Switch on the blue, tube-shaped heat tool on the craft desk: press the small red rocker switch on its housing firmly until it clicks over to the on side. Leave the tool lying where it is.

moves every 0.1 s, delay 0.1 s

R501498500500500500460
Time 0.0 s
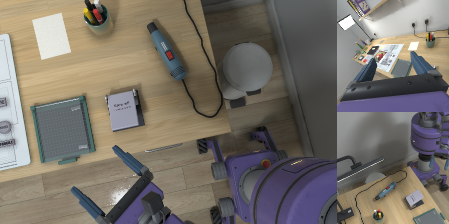C585 R466632233424530557565529571094e536558203

R503500506500501499460
R506502516499503498460
R509508527498504497460
R511515536498506495460
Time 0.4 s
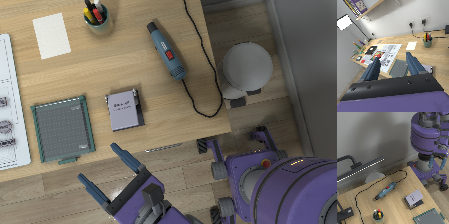C585 R468634240427533560568528568062e536558207

R512523540498507493460
R512529541497508493460e488515527
R512534541497508494460
R511537539497508493465
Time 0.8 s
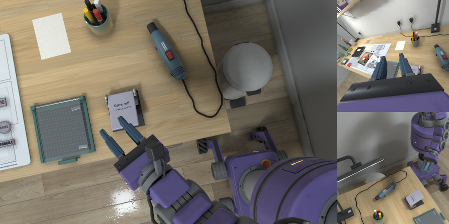C585 R472647258438542566578523559026e532564218

R511540536497508493500
R511540534497508493500
R512540534497508493500e484528524
R512540533497508493500e485529525
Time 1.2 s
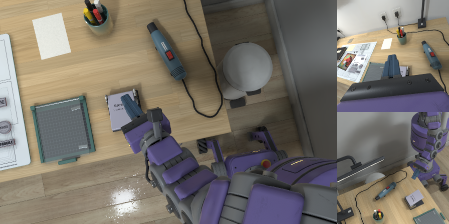C585 R476666275452551571587516547000e524576228

R513542532497508493500
R512540533497508494500
R513538532497508493500
R513534530497507494500
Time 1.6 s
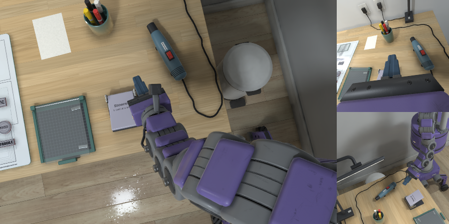C585 R481685290467559574593508535000e518589238

R513529526498506495500
R512523524498505496500
R510516520498504496500
R509511515499504497500e500512514
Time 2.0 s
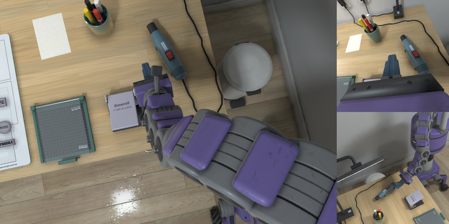C585 R486697301478564574596502527000e515598246

R508506511499503499500
R505503508500501499500
R503500504500500499500
hold
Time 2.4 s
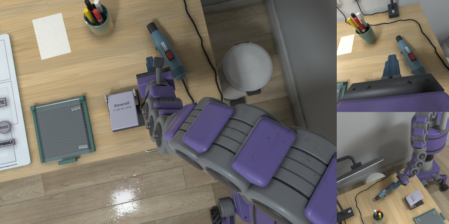C585 R488699305481565574597500525000e516601249

R502499499
hold
hold
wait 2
R502496499
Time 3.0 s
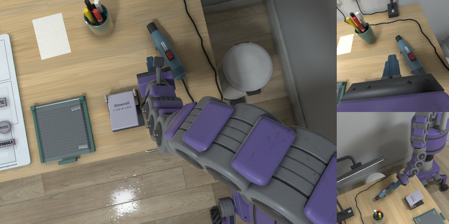C585 R488699305481565574597500525000e516601249

hold
hold
hold
R509501506
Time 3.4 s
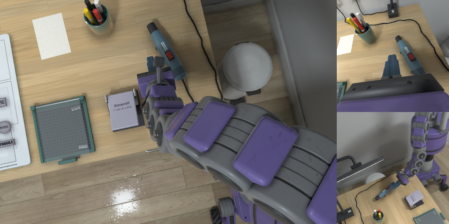C585 R488699305481565574597500525000e517600249

R517503514
R522506520
R523509521
R520512518
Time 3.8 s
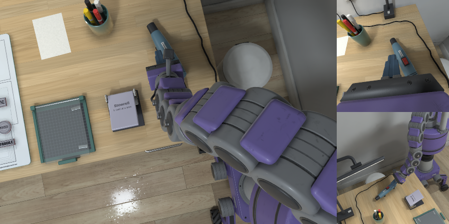C585 R497702313481565574597500525000e522603258

R516514514
R511513509
R506512505
R503511501
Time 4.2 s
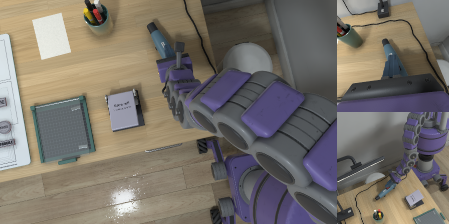C585 R501709318481565574597500525000e524609263

R502511499
R501509499
R501508498
R501508498
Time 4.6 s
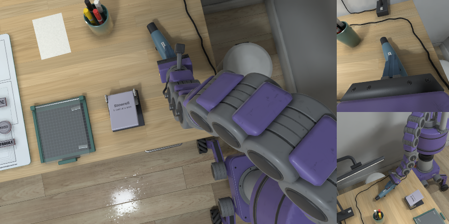C585 R501712318481564575597500525000e523613262

hold
hold
R504496495
R504484492497501499540
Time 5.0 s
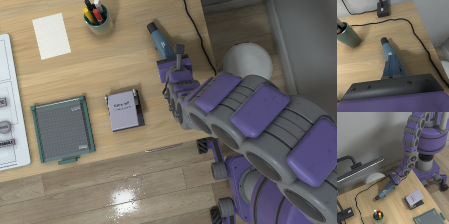C585 R502712318481564574597500525000e523612262

R504470487499501500540
R507462479500500500540
R509466472499500500540
R509473470499500500540
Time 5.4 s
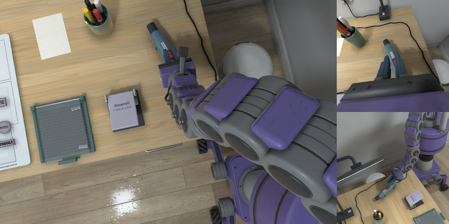C585 R504698309481564574597501525026e526598257

R508481473500500499540
R507487478500501499540
R505492484500501500540
R504494489500501500540
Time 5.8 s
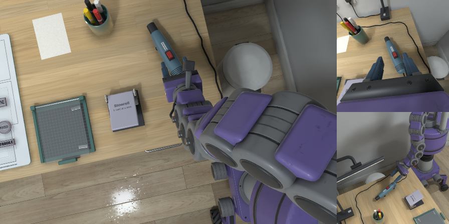C585 R506692300481564574597500525062e527592250

R503497494500500500532
Re509501510
hold
R501498500
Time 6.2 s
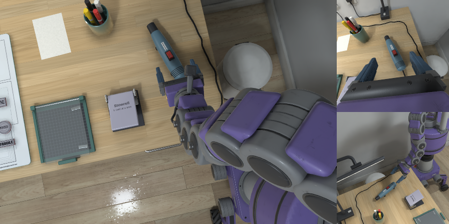C585 R507692299481565574597500525094e529592252

hold
hold
hold
hold
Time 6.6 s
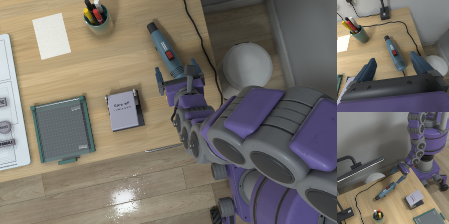C585 R507692299481564574597500525094e529592252

hold
hold
hold
hold
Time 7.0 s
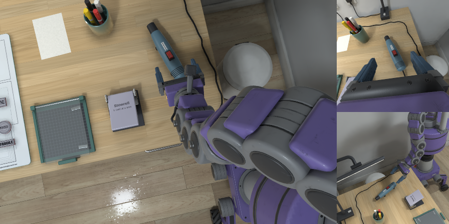C585 R507692299481564574597500525094e529592252

hold
hold
hold
hold
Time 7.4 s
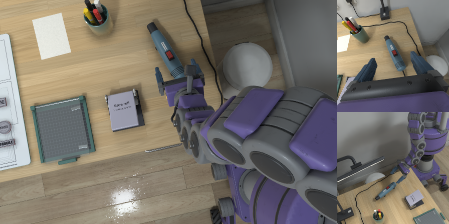C585 R507692299481564574597500525094e529592252

done
